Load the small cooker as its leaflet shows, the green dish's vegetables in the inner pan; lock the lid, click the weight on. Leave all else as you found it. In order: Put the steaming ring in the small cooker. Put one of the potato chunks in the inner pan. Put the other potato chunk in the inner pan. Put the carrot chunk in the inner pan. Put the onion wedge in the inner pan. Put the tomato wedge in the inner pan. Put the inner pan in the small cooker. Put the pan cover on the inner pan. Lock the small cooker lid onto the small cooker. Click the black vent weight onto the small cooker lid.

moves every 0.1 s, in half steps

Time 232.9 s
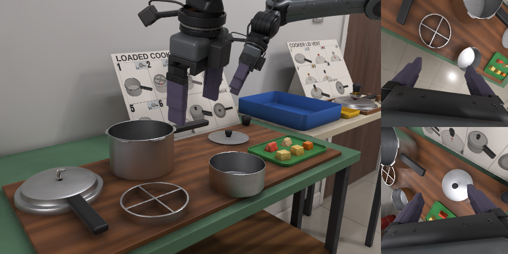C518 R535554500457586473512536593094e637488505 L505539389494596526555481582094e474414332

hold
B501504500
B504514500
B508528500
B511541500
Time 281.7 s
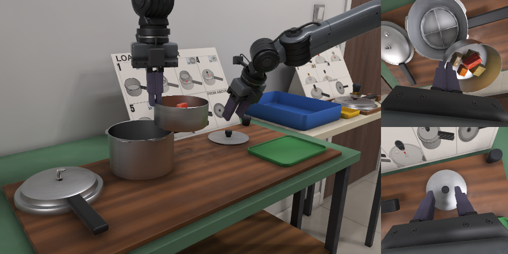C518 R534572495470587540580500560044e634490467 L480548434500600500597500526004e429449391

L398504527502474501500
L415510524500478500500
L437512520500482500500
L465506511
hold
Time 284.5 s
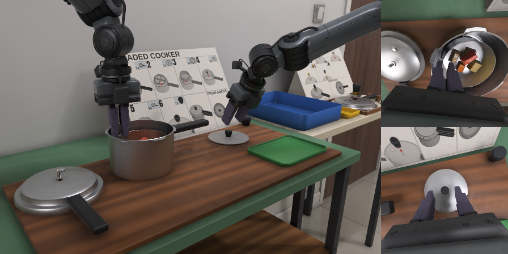C518 R533577496470587540580500560044e631492466 L461567439500600501590500544012e429455386

R493544510 L490428467513492506540
R496540505 L486460437519490511540
R495532507500500500460 L483496414527488514540
R497518503500500500460 L482518402528484515540
R500508500500500500460 L480528406528484517540
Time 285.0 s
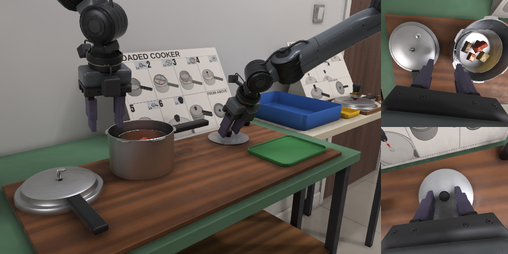C518 R532587498470587540580500560044e626494465 L457559421488597520585500553052e421450359

L483532418525486518540
R502500501500500500460 L483532429521488516540e518516399
R500500500500500500473 L482532436520490513538e525522413
R500500500 L483530438519490513500
L484526452516492514500
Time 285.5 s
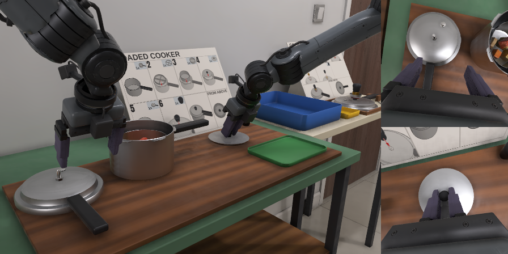C518 R532587498470587540580500560021e626494465 L453567401472589536578500562092e426454335

L491516476509496508500
hold
hold
hold
hold
L498500499
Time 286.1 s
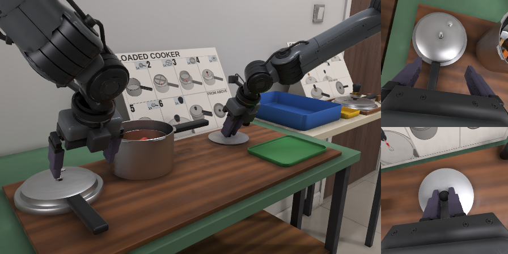C518 R532587498470587540580500560021e626494465 L452569398468587539577500564094e427456334

hold
hold
hold
R498466499500496500500
R497430497500492500500e534482508
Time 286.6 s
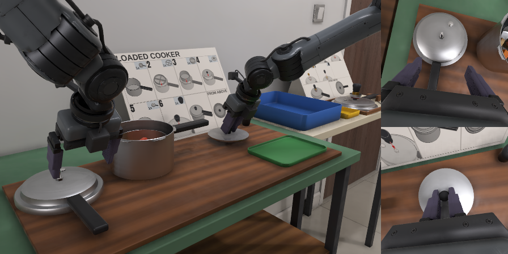C518 R531582498469587539578500562021e627494466 L451569398468587539577500564094e427456334

R492408488500484500500e538478512
R482402472500478500500e533478514
R466408457500474500500
R456420441500474500500
R449436427500474500500
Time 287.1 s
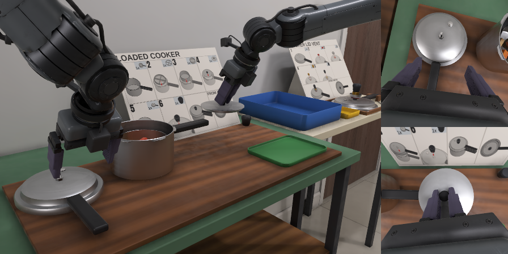C518 R524558487462587532563500577021e633489469 L451569398468587539577500564094e427456334

R445450417500474500500
R438466412500474500500e459522493
R437480409500474500500e451524492
R436492406499476502500
R438502407499476502500
